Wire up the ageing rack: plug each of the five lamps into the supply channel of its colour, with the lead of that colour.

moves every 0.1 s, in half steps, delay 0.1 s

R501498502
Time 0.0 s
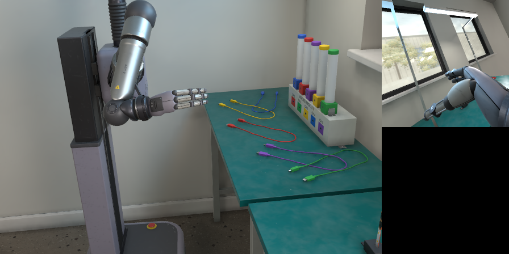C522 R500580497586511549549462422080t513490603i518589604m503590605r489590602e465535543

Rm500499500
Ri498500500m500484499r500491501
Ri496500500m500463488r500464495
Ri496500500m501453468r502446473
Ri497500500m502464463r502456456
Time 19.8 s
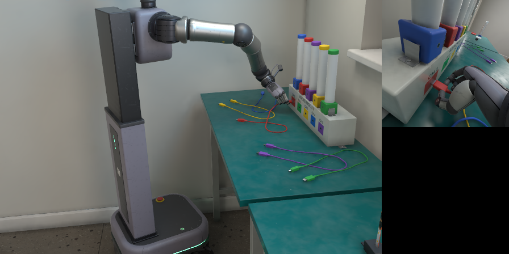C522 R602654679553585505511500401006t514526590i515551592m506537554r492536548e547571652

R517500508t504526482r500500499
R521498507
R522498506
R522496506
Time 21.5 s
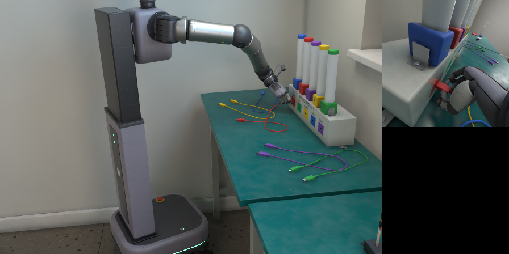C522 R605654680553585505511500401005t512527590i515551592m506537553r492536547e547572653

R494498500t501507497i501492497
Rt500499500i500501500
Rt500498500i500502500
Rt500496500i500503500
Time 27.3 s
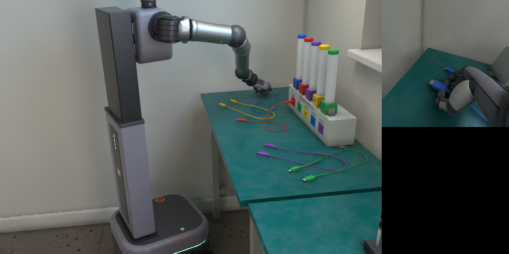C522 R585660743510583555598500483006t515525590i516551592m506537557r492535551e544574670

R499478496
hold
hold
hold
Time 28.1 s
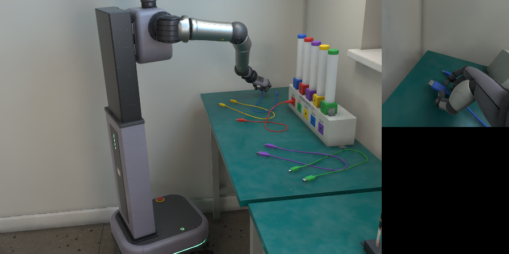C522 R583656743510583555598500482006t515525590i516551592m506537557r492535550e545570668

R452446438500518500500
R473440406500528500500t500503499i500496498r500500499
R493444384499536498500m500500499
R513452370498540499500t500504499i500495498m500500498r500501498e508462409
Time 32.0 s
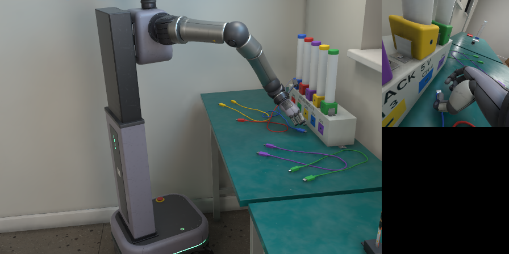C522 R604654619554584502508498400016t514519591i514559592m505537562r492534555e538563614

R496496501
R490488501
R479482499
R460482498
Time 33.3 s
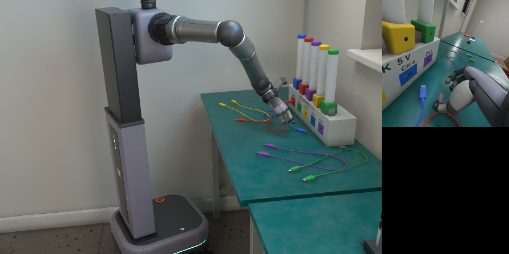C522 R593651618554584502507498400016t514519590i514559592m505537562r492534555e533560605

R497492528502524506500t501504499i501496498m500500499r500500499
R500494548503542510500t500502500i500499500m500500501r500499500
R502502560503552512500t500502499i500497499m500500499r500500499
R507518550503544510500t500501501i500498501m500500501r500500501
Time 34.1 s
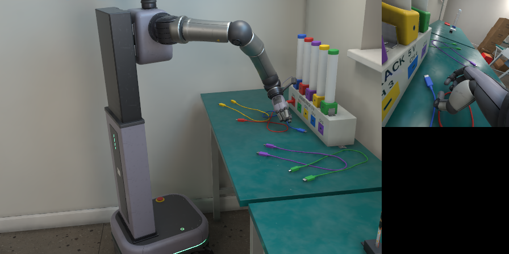C522 R594655627545588488475500403009t515524590i515554591m505536561r492534555e542564621

Rt500500501i500502501m500500501r500500501
Rt500500501
Ri499502501
R504504499
R510514497
R516524498501500498500
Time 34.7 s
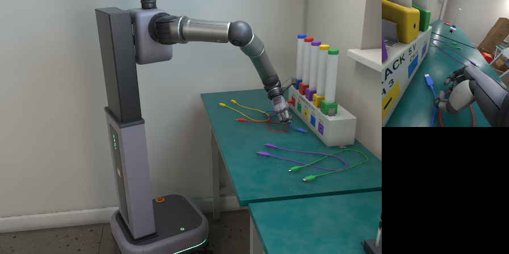C522 R595656627545588488475500403009t515524590i514555592m505536562r492534556e543564622

R518534497
R518536497
R512534499
R506524498
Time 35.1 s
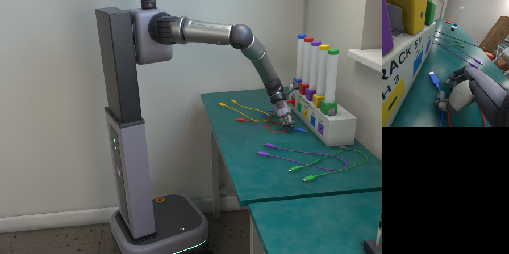C522 R598661626546588489475500403009t515524590i514555592m505536562r492534556e544568625

R502512499
R500504500500502500500
hold
Rt500505500i501495500
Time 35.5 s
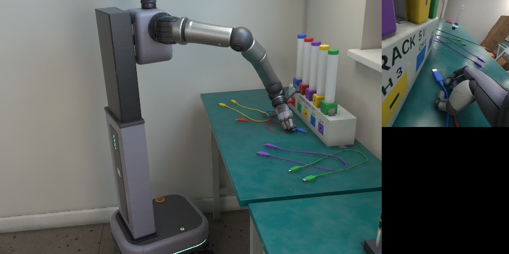C522 R599664626546588488475500403009t515524590i514555592m505536562r492534556e544570627

hold
hold
Ri500495500
Ri500495500
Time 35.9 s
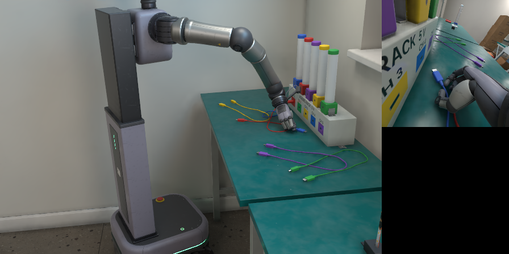C522 R599664626546588488474500403003t515528590i515551592m505536562r492534556e544570627

Rt499497500i500495500
Rt500496500i501495500
Ri501495500
Ri501495499
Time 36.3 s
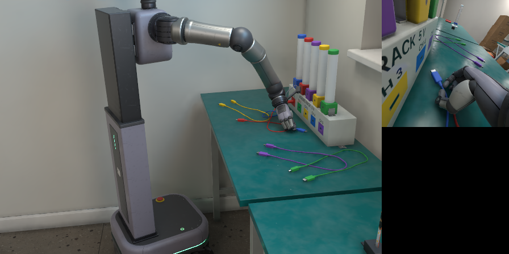C522 R599664626546588488474500403002t515526590i516545592m505536562r492534556e544570627

Ri501495499
Ri500499499
Rt500503499i500498498m500500499r500500499
Rt500506498i500496497m500500497r500500497
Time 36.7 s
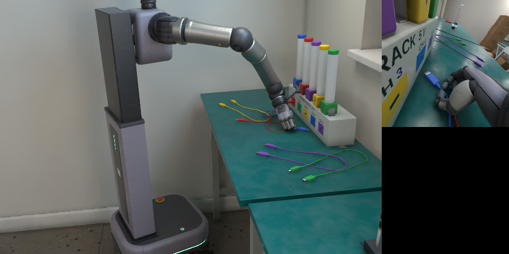C522 R599664626546588488474500403001t515525590i517541591m505536562r492534556e544570627

Rt500507498i501495497
Rt500507498i501494497m500500497
Rm500500497r500500498
Rt500507498r500500498
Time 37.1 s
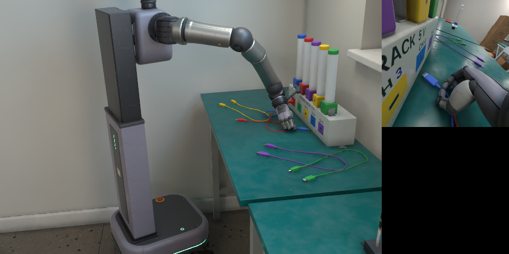C522 R599664626546588488474500403000t515528590i516540591m505537559r491534553e544570627

Ri501494496m500500497r500500498
Rt501507497r500500498
Ri501493496m500500497r500500498
R498498501500498500500r500500498
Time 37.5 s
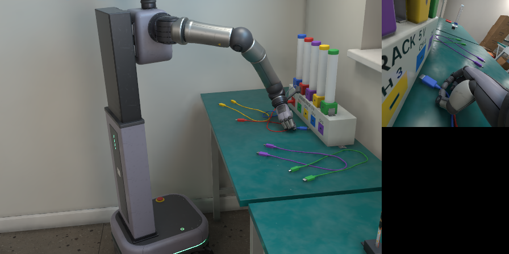C522 R599664626546588488474501403000t515528590i516540591m505537555r491534550e544570627

R490494494500490500500r500501498
R480488487500478500500t501508497m500501499r500501498
R465486476498464499500t500507498i501494496m500501499r500501498
R452488469499452498500t500505498i501496497
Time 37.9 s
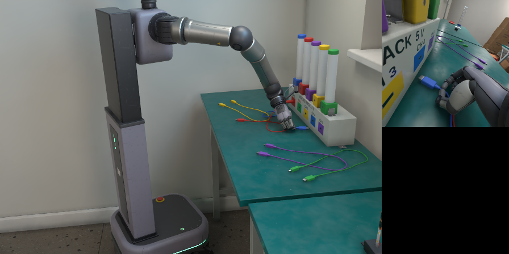C522 R597663625546588492482500402000t515528590i516540591m505537554r491535548e543569625

R446492467500446500500m500500501r500501500e456476413
R444496468500444500500t500504498m500500502r500500501e446482409
R450502474500452500500r500500502e448494423
R460508482500462500500e461498446
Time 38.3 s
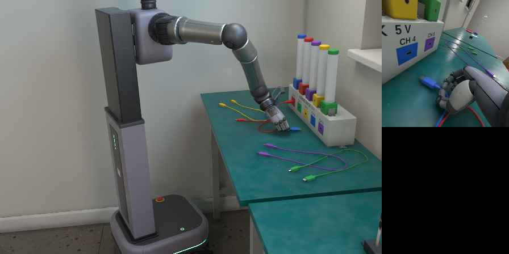C522 R587662619547588508516500401000t515528591i517541591m505537555r491536548e534564607

R477508490500478500500m500500501
hold
R498500499500496500500
hold
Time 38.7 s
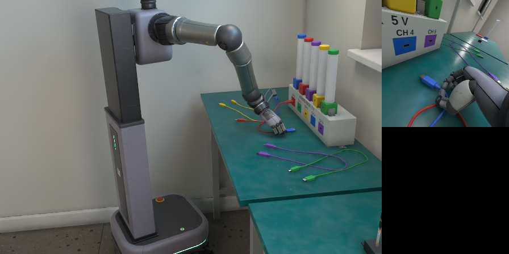C522 R585663618546588512526500403000t515528591i517540591m505537556r491536549e532564604

hold
hold
Rt500504499i500498498m500499501r500499501
Rt500500499i499504499m500499503r500499503
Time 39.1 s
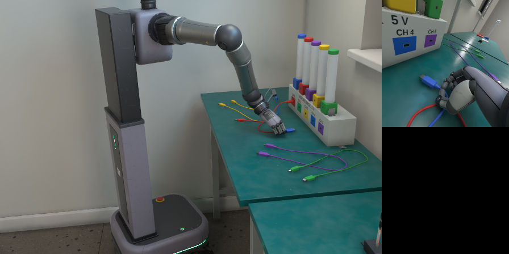C522 R585663617546588513527500404000t515528591i517540591m505537556r491536549e531564604

Rt500497500i498512500m500499506r500499504
Rt500495500i498514500m500499504r500499505
Rm500500503
hold
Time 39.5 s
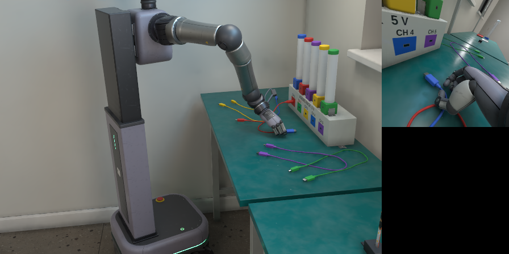C522 R585663617546588513527500404007t515525590i515552591m505536561r492534554e531564604

Rm500501501
hold
R498494501
R496486501
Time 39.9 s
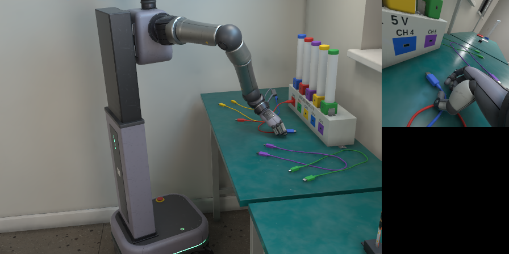C522 R585663617546588513527500404010t515523590i514556591m505537562r491534555e531564604

R491474498
R482464496
R478462496
R479466497
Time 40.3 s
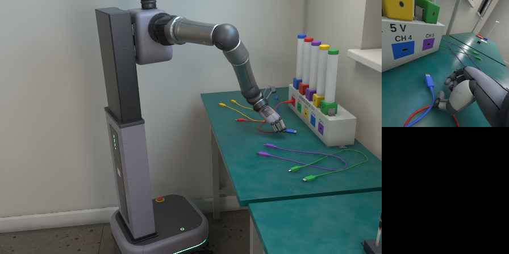C522 R582658617546588512526500404010t514523590i514556591m505537562r491534555e527562598

R484476500
hold
R496494501
hold
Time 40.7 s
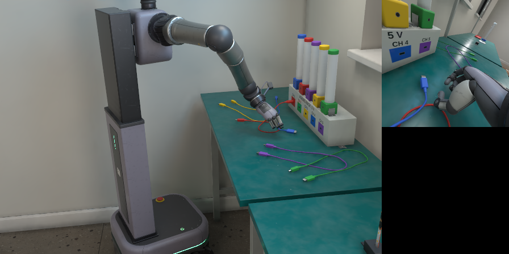C522 R581655617546588513527500404010t514523590i514556591m505537562r491534555e523562595

hold
R501494504499512498500t499496500i499504500
R505490509501526496500
R509484516500546494500
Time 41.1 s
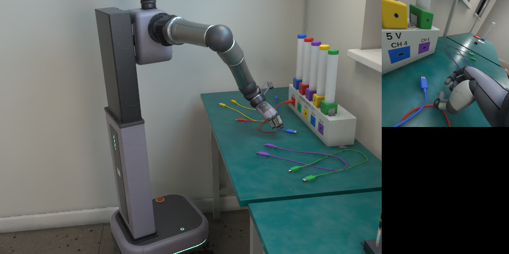C522 R581654617547588510521500402014t514521590i514559591m505537562r491534555e525562597

R510478522500562492500t500498500i500501500
R511476526499572490500
R512476528499574490500
R515486525497572490500
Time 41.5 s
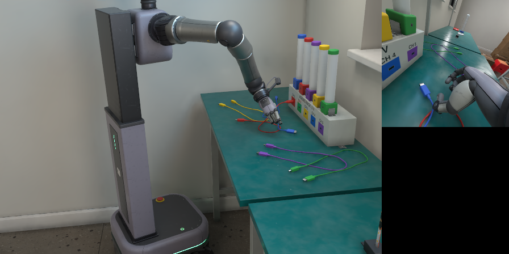C522 R583651620552585491482500402016t514519590i514560591m505537562r491534555e535560608

R518498520498566492500
R519518509498546494500
R517532502
R512528497
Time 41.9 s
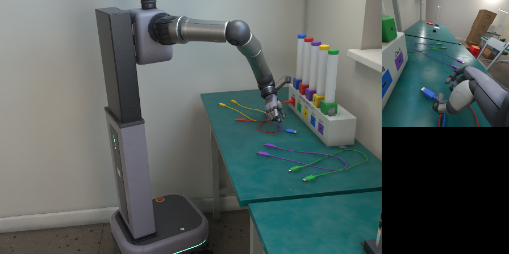C522 R586653621550583474453500412016t514519590i514560591m505537562r491534555e541563618

R506514498500502500500
hold
hold
hold
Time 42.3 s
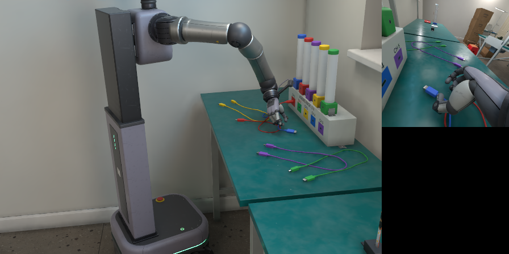C522 R587655621550583474453500412016t514519590i514560591m505537562r491534555e542565620

hold
R505508497502500499500
R511520493504500499500
R514532490506500498500
R516536490506500498500
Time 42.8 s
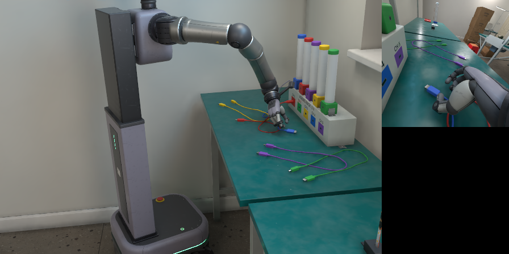C522 R589657620550583475452502412016t514519590i514560591m505537562r491534555e542565620

R512536491
R507530496
R504518499
R500508500
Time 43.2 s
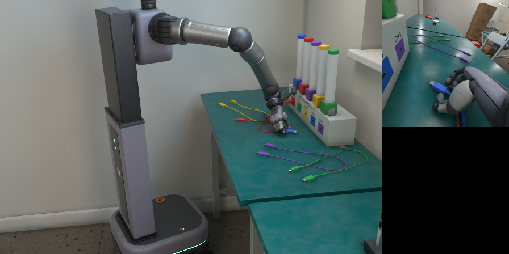C522 R591663619550583476452504412016t514519590i514560591m505537562r491534555e543570623

hold
Rt500504500i500496501
Rt500505500
Ri500496501
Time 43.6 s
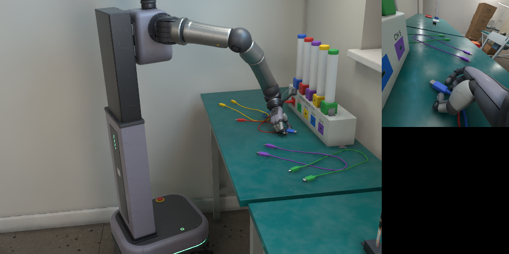C522 R591663618550583476452504412013t514521590i514557591m505537562r492534555e543570623

Rt501503500i501495500
Ri501495500
Rt500502500i500495500
Rt500497500i500495500
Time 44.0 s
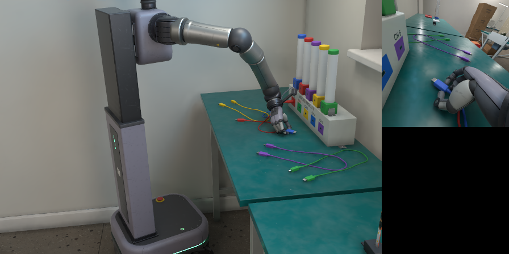C522 R591664618550583476452504412008t515524591i515553591m505537562r492534555e543570623

Rt500501499i500498499
Rt501505498i501496498m500500498r500500498
Rt501508497i501494497m500500497
Rr500500498
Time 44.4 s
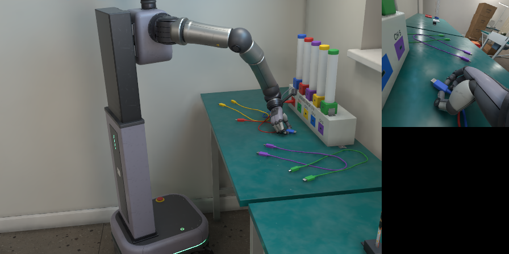C522 R591664618550583476452504412007t515524590i515551591m505537560r491534554e543570623

R498494501t500504499i500496499m500500497r500500498
R498488501t500504499r500500498
R498478501m500500497r500500498
R495470503t500503499i500497499r500500498
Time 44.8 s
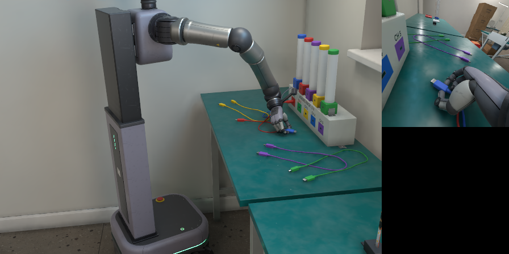C522 R591663618550583476453504412006t514525590i515551591m505537558r491534552e542570623

R493468504m500500498
R493470504r500501499
R497480503r500501499
hold
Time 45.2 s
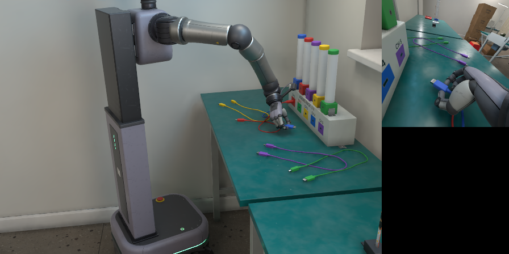C522 R590658619550583477453504412006t514525591i515551592m505537555r491534550e542566620

hold
hold
R502492499497490503500
R506488498493476504500e495494489
R514482498488458508500e490492480
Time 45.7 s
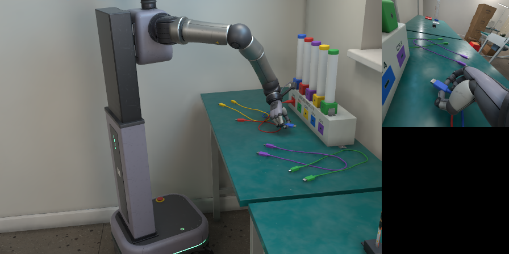C522 R590657619550583477455503411006t514525591i515551592m505537555r491535550e541565619

R520478497484444509500e490486478
R524478496482434509500
R526482495479432508500
R532492497479436506500
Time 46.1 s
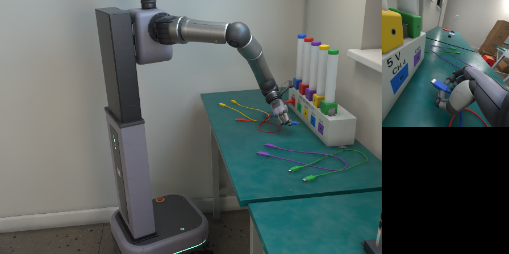C522 R594654618552584485481494402006t514525591i515551592m505537555r491535550e540563616

R541500499482444503500
R546504502488462501500
R547504504494478500500
R532502504
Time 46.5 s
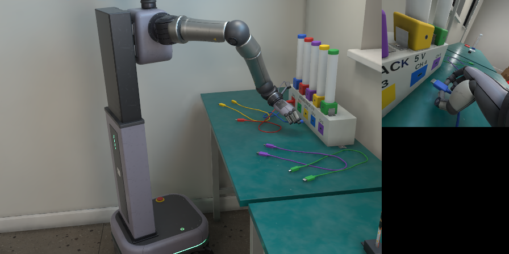C522 R601654618553584494516483403006t514525591i515551592m505537555r491535550e540562617

hold
hold
hold
hold
R504496501499500498500
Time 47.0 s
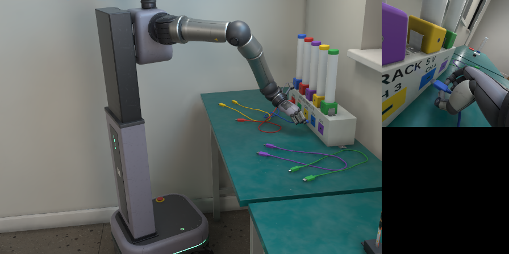C522 R605654619554584495519482403006t514525591i515551592m505537555r491535550e541563618

R509496502499498498500
R511496501
R511496501
R509498502
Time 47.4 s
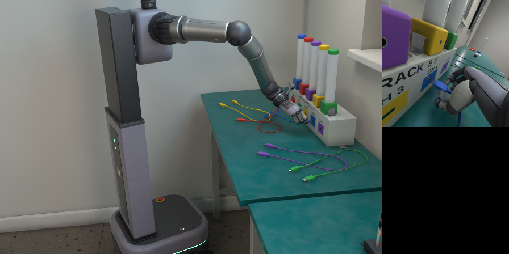C522 R606654619554584495519482404006t514525591i515551592m505537555r491535550e541563618

R509498502
R507498502
R507498502
hold
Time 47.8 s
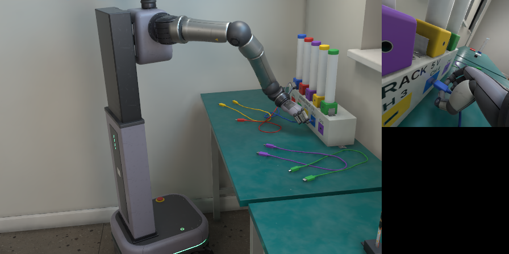C522 R608654619554584495519482404006t514525591i515551592m505537555r491535550e541563619

Ri501496498m500500501
R502498501t501504498m500501500
Rt501505498i501495498m500500499r500501499
Rt501506498m500500498r500501498
